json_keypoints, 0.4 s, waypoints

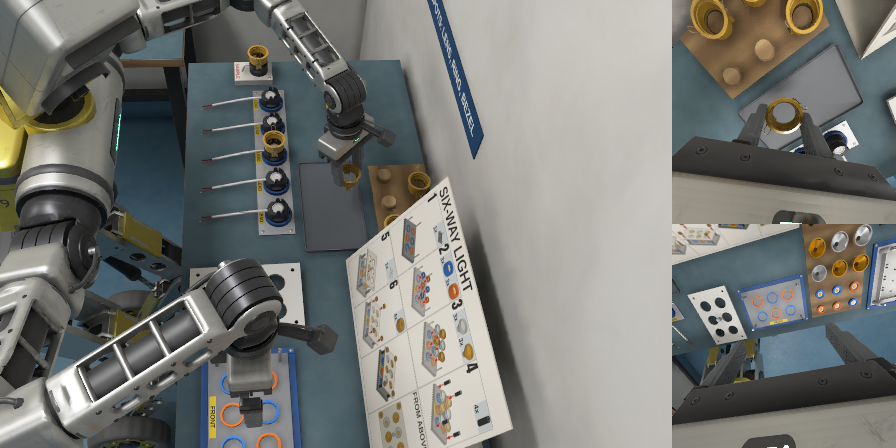R 301 -390 311, 0 0 -100, 0 -100 0, 110. L 503 96 94, 11 -7 -99, -75 -67 -4, 47. Base. Camera 318 -680 1081, 12 55 -83, 99 -11 7
{"right": {"points": [300.7, -389.8, 430.6, 300.6, -324.7, 310.7, 300.7, -454.7, 310.6]}, "left": {"points": [490.1, 104.3, 213.0, 478.5, 74.3, 92.7, 528.1, 118.6, 95.3]}, "base": [0.0, 0.0, 0.000]}

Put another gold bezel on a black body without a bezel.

{"right": {"points": [300.7, -389.6, 430.6, 300.7, -324.6, 310.6, 300.7, -454.6, 310.6]}, "left": {"points": [396.4, 124.1, 216.8, 384.3, 100.1, 95.7, 431.6, 142.1, 99.2]}}
